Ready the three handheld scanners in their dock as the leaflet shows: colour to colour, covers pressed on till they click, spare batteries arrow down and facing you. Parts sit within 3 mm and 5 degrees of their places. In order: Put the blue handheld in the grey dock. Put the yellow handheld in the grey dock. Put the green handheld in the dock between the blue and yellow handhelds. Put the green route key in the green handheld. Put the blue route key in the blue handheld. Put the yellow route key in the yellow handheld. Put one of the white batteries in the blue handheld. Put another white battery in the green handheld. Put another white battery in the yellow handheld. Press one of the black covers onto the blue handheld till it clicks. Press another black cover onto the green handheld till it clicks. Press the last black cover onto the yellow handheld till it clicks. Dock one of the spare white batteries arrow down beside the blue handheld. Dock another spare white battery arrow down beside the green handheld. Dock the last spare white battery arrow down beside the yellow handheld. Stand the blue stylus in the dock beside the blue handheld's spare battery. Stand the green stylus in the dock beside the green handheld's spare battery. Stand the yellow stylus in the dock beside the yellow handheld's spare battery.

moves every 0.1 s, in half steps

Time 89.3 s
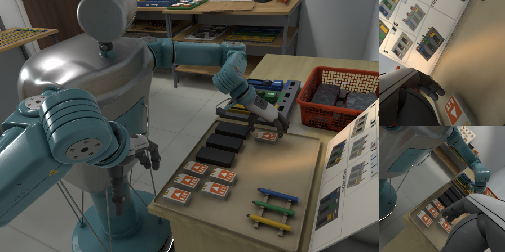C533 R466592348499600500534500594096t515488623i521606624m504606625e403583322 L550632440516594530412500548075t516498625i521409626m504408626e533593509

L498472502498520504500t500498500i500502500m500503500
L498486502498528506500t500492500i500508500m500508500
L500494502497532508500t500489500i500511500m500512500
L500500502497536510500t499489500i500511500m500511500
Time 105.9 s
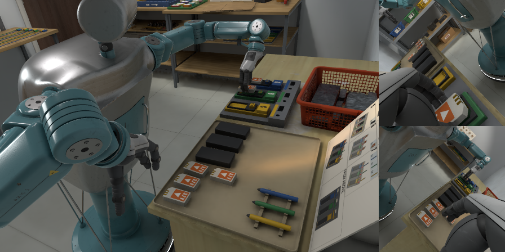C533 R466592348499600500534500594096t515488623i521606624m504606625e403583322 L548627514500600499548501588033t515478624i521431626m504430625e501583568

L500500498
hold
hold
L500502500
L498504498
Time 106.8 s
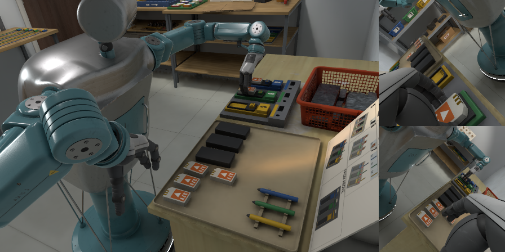C533 R466592348499600500534500594096t515488623i521606624m504606625e403583322 L547630514499600500548501588033t515478624i521431626m504430625e502584568

L500504500500500500500
hold
hold
L500502500t501486498i500510498m500505499
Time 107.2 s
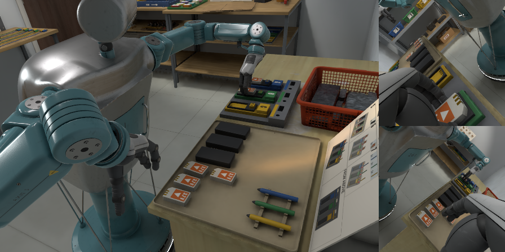C533 R466592348499600500534500594096t515488623i521606624m504606625e403583322 L547630514499600499548501588033t515478624i521431626m504430625e502584568

L500504500t500495499i500503499m500502499
Lt500501500i500499500m500499500
Li500498500m500498500
Lt500501500i500498500m500497501
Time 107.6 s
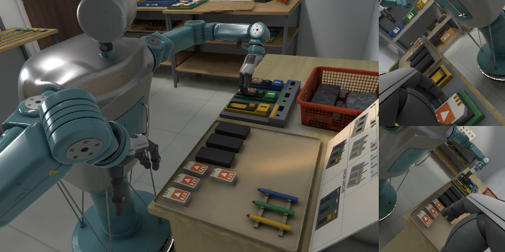C533 R466592348499600500534500594096t515488623i521606624m504606625e403583322 L547630514499600499548501588036t515481624i521429626m504430624e502584568

Lt500501500i500497500m500496501
L500498500t500505500i500493500m500492501
L500492498i500494500m500491501
L500472496t500502500
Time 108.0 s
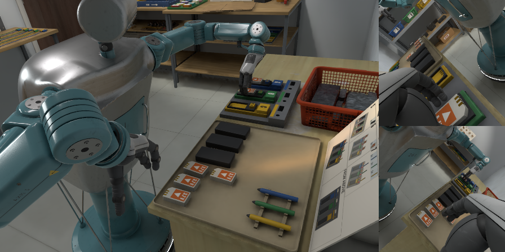C533 R466592348499600500534500594096t515488623i521606624m504606625e403583322 L547629513499600500548501588047t515485624i521423626m504422625e502584568

L497456488i500499500m500499500
L485462457
L474478422
L469492401m500501500
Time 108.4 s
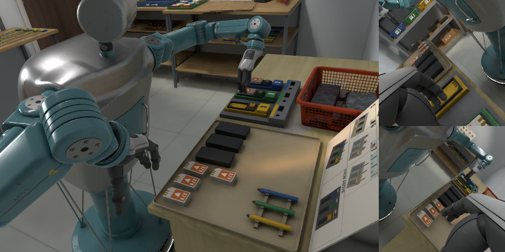C533 R466592348499600500534500594096t515488623i521606624m504606625e403583322 L544623505500600500548500588047t515484624i521422626m504422625e504584566

L468498397
L466502397e537510467
L465502399e541510459
L467502399500502500500e544512453
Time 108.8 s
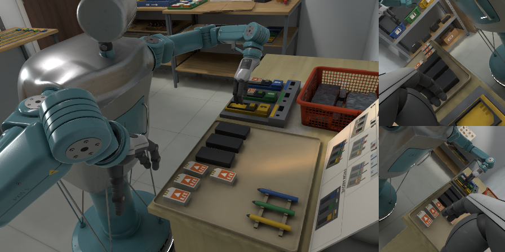C533 R466592348499600500534501594096t515488623i521606624m504606625e403583322 L536623480499600500548500588047t515484624i521422626m504423625e512587559

L467504399
L466502397
L466502397
L468502397
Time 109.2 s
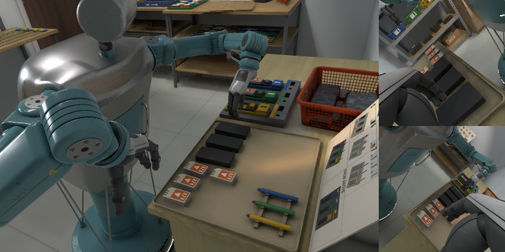C533 R466592348499600500534501594096t515488623i521606624m504606625e403583322 L529623458499600501549500587047t515484624i521422626m504423625e522590545

L467502399
L467502399e536504418
L467502399498500498500e532498414
L468500397
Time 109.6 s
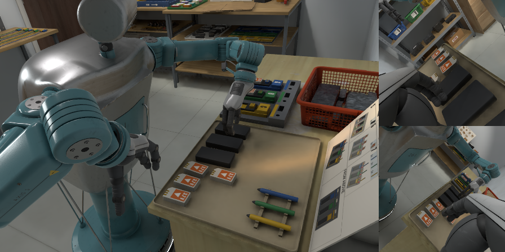C533 R466592348499600500534501594096t515488623i521606624m504606625e403583322 L522624436500600501549499587047t515484624i521422626m504423625e530592527

L466500397498502500500
L465502399
L467504399
L467510399500500498500e499496404
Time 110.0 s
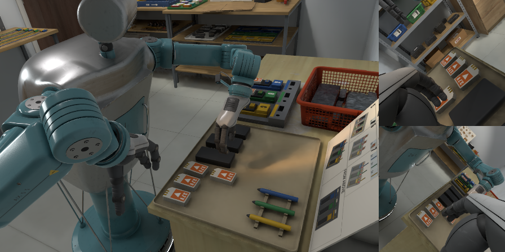C533 R466592348499600500534501594096t515488623i521606624m504606625e403583322 L515624414500600501550500587047t515484624i521422626m504423625e533592506

L469516403e493496409
L476522424
L484526447
L492518471
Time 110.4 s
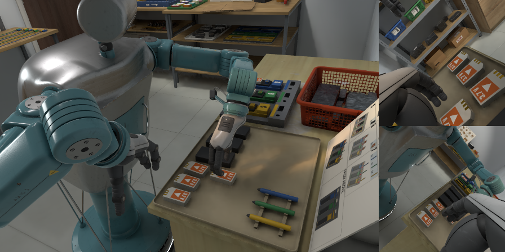C533 R466592348499600500534501594096t515488623i521606624m504606625e403583322 L510629400500600501550499587047t515484624i521422626m504423625e531593489

hold
hold
L500502502
L500504502
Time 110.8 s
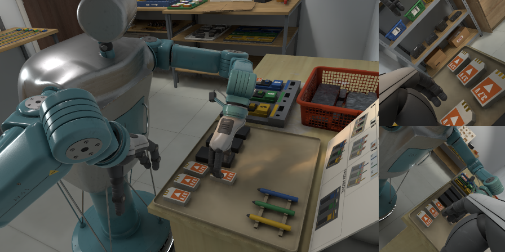C533 R466592348499600500534500594096t515488623i521606624m504606625e403583322 L510629399500600501550499587047t515484624i521422626m504423625e531593488

L500512502
L502524500
L502532500
L500532500t501497500i500503500m500503500
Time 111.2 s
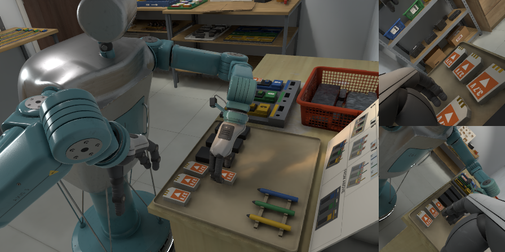C533 R466592348499600500534500594096t515488623i521606624m504606625e403583322 L510635399500600501550499587047t515484624i521422626m504423625e530596489

L500522500t501495500i500506500m500505500
L500512500498500500500m500505500
Lt500496500i500506500m500505500
Lt500496500i500506500m500505500
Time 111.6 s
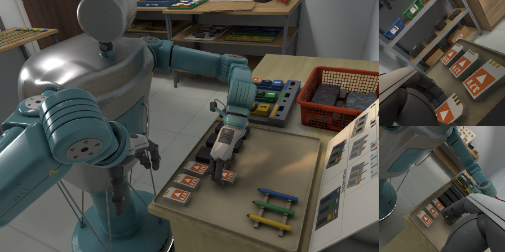C533 R466592348499600500534500594096t515488623i521606624m504606625e403583322 L510637399500600500550500587036t515480624i521429626m504429625e530598490

Lt500501500i500506500m500505500
Lt500496499i500503499m500501499
Lt501488498i500506498m500502499
Lt502479495i500509497m500503498
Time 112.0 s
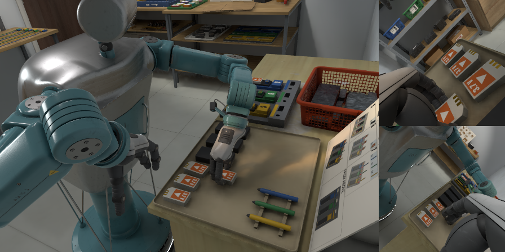C533 R466592348499600500534500594096t515488623i521606624m504606625e403583322 L510637399500600500550500587034t515479624i521431625m504430625e530598490

Li500511497m500505498
Lt501481496i499513497m500507498
L500496500
L500474500
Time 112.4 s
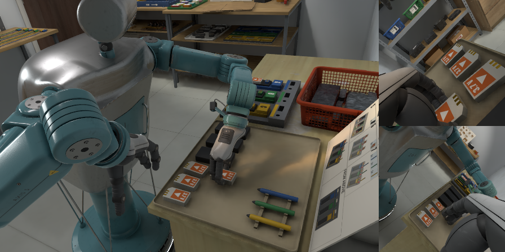C533 R466592348499600500534500594096t515488623i521606624m504606625e403583322 L510637399500600500550500587033t515478624i521431625m504430625e530598490

L502452506
L509446535
L519454568e515474563
L525470590e514482587
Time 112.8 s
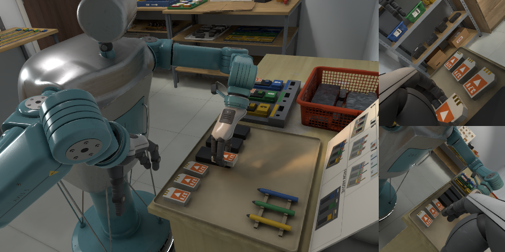C533 R466592348499600500534500594096t515488623i521606624m504606625e403583322 L513626409501600499550500587033t515478624i521431625m504430625e532593496

L527484600502498500500
L528490604
L528492606
L530494607500498502500
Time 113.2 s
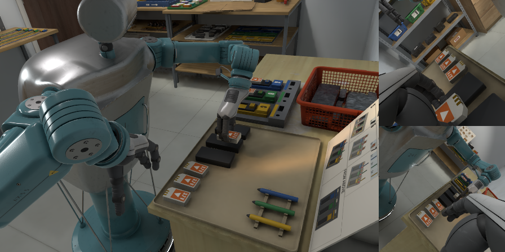C533 R466592348499600500534500594096t515488623i521606624m504606625e403583322 L518624428501600500549500587033t515478624i521431625m504430625e532592517

L530492607
L528492606e469488598
L528494604502500500500e463482594
L528494604
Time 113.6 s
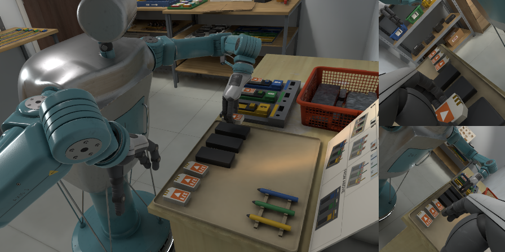C533 R466592348500600500534500594096t515488623i521606624m504606625e403583322 L525622454500600499548500588033t515478624i521431625m504430625e526590539

L528496606502498500500
L530498607
L530498605
L529502602500498500500
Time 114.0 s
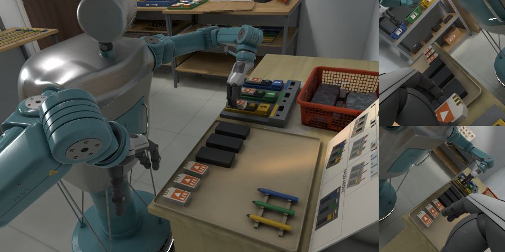C533 R466592348499600500534500594096t515488623i521606624m504606625e403583322 L531622476501600499547500588033t515478624i521431625m504430625e515588556

L527508598
L519524572
L511538539
L505530514
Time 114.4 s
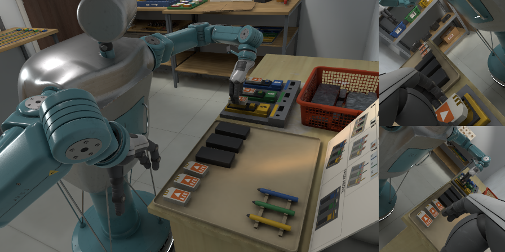C533 R466592348499600500534500594096t515488623i521606624m504606625e403583322 L535627489500600499546501589033t515478624i521431625m504430625e506585564

L502510504
hold
L500500500
hold
L498502500
L498504498502500502500
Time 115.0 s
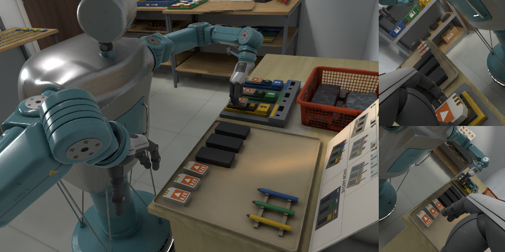C533 R466592348499600500534500594096t515488623i521606624m504606625e403583322 L535628489501600499546500589033t515478624i521431625m504430625e505585565

L498508498
L500510500
L500510500
L500508500
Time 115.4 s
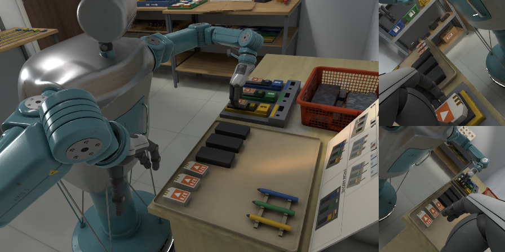C533 R466592348499600500534500594096t515488623i521606624m504606625e403583322 L534630489500600500546500589033t515478624i521431625m504430625e506586564

hold
hold
L500502500t501486497i500509498m500504499
L500504500t500495499i500503499m500501499
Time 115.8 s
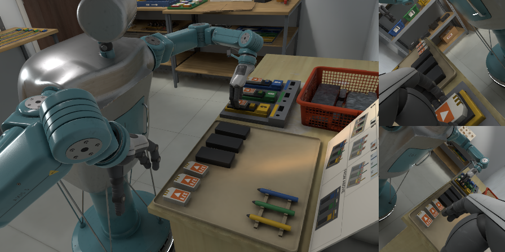C533 R466592348499600500534500594096t515488623i521606624m504606625e403583322 L534630489500600500546500589033t515479624i521431625m504431625e506586564

Lt500501500i500499500m500499500
Lt500501500m500498500
Lt500501500i500498500m500497501
Lt500501500i500497500m500497501
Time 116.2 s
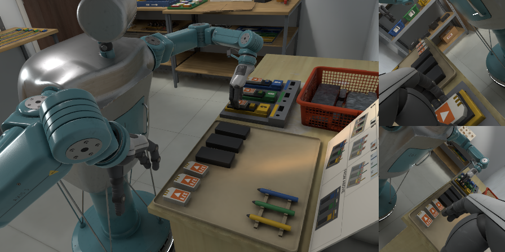C533 R466592348499600500534500594096t515488623i521606624m504606625e403583322 L534630489500600500546500589037t515481624i521429625m504430624e506586564

L500498500t500505500i500492500m500493501
L500492500m500491501
L498474498t500502500i500496500m500492501
L495456490m500498500
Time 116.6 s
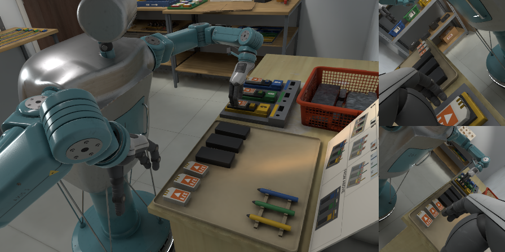C533 R466592348499600500534500594096t515488623i521606624m504606625e403583322 L534627489500600500546500589049t515485624i521422626m504421625e506586564

L483462457t500499500
L470478424t500502500i500498500m500499500e539506465
L463492405t500507500i500492500m500493500
L459500401500498500500
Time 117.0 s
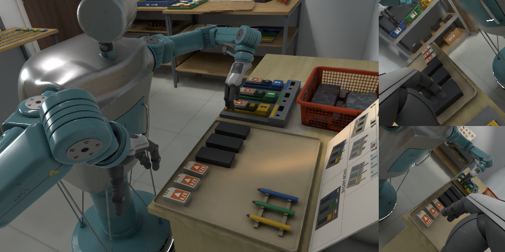C533 R466592348499600500534501594096t515488623i521606624m504606625e403583322 L528623473500600501546499589056t515488625i521417626m504418625e513587558

L459504401i500495500
L459504401498498500500
L459504403
L459504403498498500500e542508419
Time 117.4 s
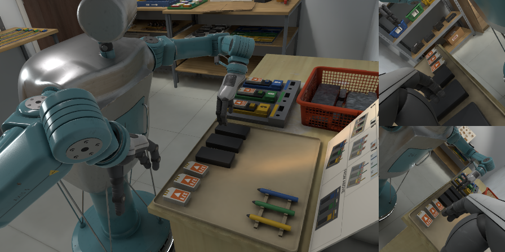C533 R466592348499600500534501594096t515488623i521606624m504606625e403583322 L519624452500600501545499589062t515491624i521415626m504415625e524591542

L461504401e539502413
L461504401
L459510403498498500500
L463518409
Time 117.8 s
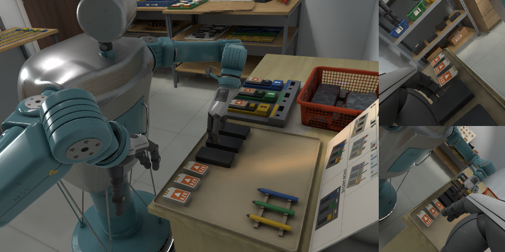C533 R466592348499600500534501594096t515488623i521606624m504606625e403583322 L511625433500600501544500590062t515491624i521415626m504415625e531592522

L469524426
L478526446
L490518473
hold
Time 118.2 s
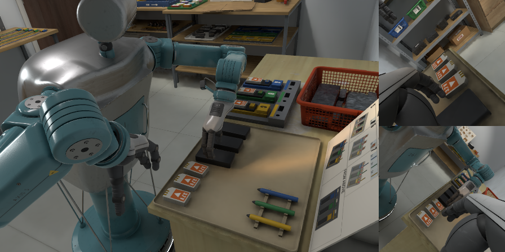C533 R466592348499600500534501594096t515488623i521606624m504606625e403583322 L507629421500600500544500590062t515491624i521415626m504415625e532595510

hold
L500500500
L500502500
L500512500
L500524500
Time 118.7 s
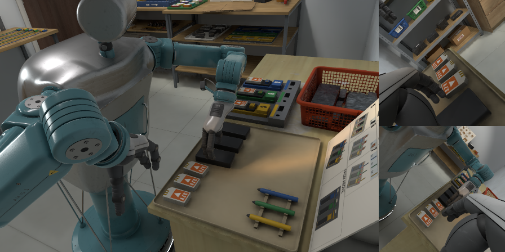C533 R466592348499600500534500594096t515488623i521606624m504606625e403583322 L506630421500600500544500590062t515491624i521415626m504415625e532596511

L502532500
L502532500t500496500i500502500m500503500
L500524500t500494500i500504500m500505500
L500512500i500504500
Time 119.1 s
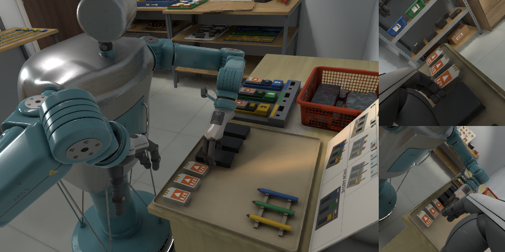C533 R466592348499600500534500594096t515488623i521606624m504606625e403583322 L507636421500600500544500590057t515489625i521416626m504417625e531599511

Lt500496500i500505500m500505500
Lt500496500i500505500m500505500
Lt500501500i500505500m501500500
Lt500496500i500503500m500501500
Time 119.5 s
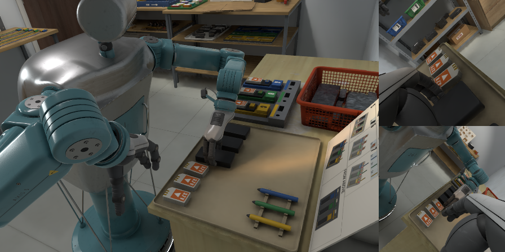C533 R466592348499600500534500594096t515488623i521606624m504606625e403583322 L507637421500600500544500590051t515487625i521421626m504421625e531599511

Lt501484498i500509499m500504499
Lt502472494i500515497m500509498
Lt502471493i500518496m500510497
Lt502470493i499520496m500512498
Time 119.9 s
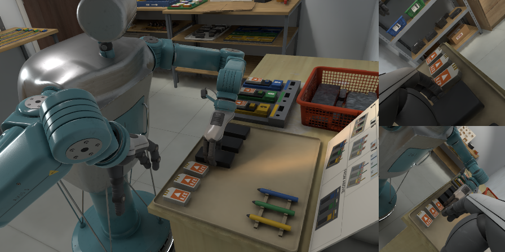C533 R466592348499600500534500594096t515488623i521606624m504606625e403583322 L507637421500600500544500590048t515484624i521422625m504421625e531599511

L500496500
L500474500e506480498
L502448504i500520496
L509430519
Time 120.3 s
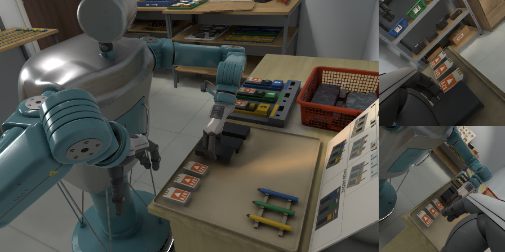C533 R466592348499600500534500594096t515488623i521606624m504606625e403583322 L507632421500600500544500590047t515484625i521422625m504422626e532596511

L517426537
L533450565
L546482588
L551500600502502500500
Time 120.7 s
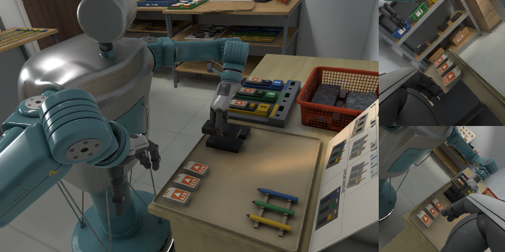C533 R466592348499600500534500594096t515488623i521606624m504606625e403583322 L515621437500600500544500590047t515484625i521422625m504422626e531591524

L549502602e469492596
L549500600e463488594
L551500600e458488585
L551502600
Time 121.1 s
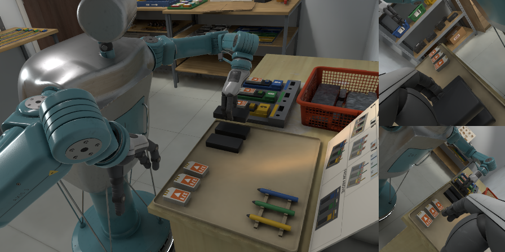C533 R466592348500600500534500594096t515488623i521606624m504606625e403583322 L525621458500600500544500590047t515484625i521422625m504422626e523590544

L551502600500502500500
L551500600
L551500600
L551500600
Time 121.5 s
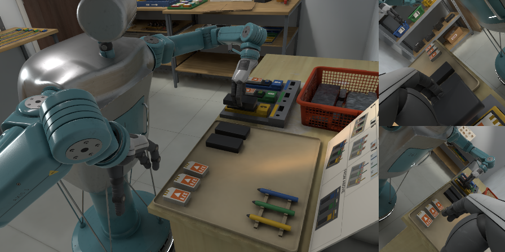C533 R466592348499600500534500594096t515488623i521606624m504606625e403583322 L536621480500600499545501589047t515484625i521422625m504422626e513587557

L551500600
L551500600
L549500600502502500500
L549500600
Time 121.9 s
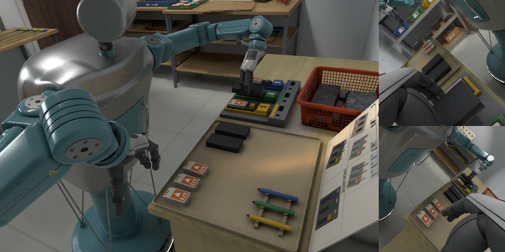C533 R466592348499600500534500594096t515488623i521606624m504606625e403583322 L545621499500600499546501589047t515484625i521422625m504422626e507585563

L551502600
L551502600
L551500600
L551500598e519500485
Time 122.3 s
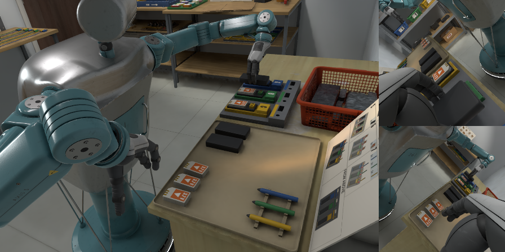C533 R466592348499600500534500594096t515488623i521606624m504606625e403583322 L557621523500600499546501589047t515484625i521422625m504422626e506585564

L549504594e524498480
L537520571
L521532542
L511526519
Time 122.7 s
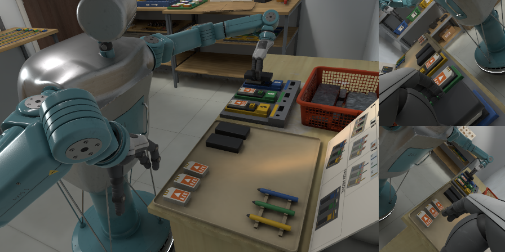C533 R466592348499600500534500594096t515488623i521606624m504606625e403583322 L564625536500600499546501589047t515484625i521422625m504422626e510585561

hold
hold
hold
hold
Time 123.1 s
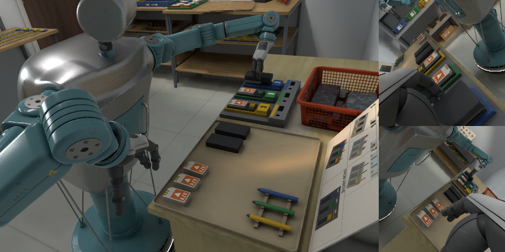C533 R466592348499600500534500594096t515488623i521606624m504606625e403583322 L564626536500600500546500589047t515484625i521422625m504422626e510585560

L498502498
L496506496500500498500
L498512496
L500516498
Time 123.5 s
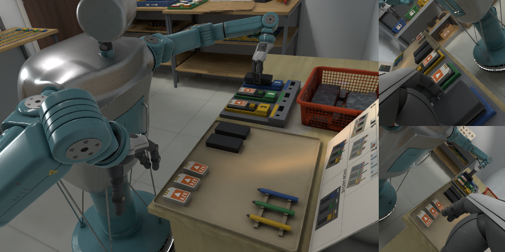C533 R466592348499600500534500594096t515488623i521606624m504606625e403583322 L564628536501600500546500589047t515484625i521422625m504422626e509586561

L500518500
L500516500
L500510500
hold
